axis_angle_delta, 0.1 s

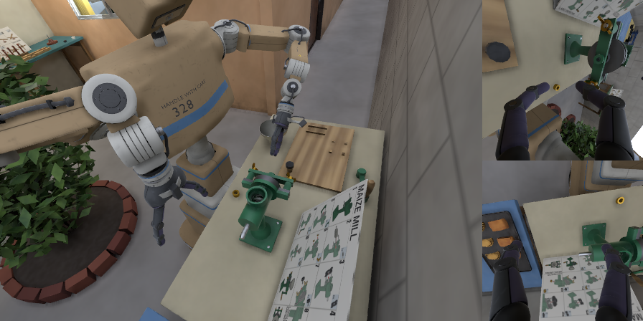R 329 -319 298, 0 0 -100, 0 100 0, 126, tips 0 -74 146, 0 74 147. L 337 85 155, 10 -74 -66, 19 -64 75, 42, tips 0 29 146, 0 -29 146. Base. Camera 656 -426 754, -48 50 -72, 81 58 -14

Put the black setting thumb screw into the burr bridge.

right position: 0.0 0.0 0.0; rotation: 0.53 -0.85 -0.03 0.1; thumb: 0.0 0.0 0.0; index: 0.0 0.0 0.0
left position: 1.0 1.5 -0.6; rotation: 0.99 0.10 -0.05 10.6; gripper: 4.2; thumb: 0.0 0.0 0.0; index: 0.0 0.0 0.0
base: 0.0 0.0 0.0
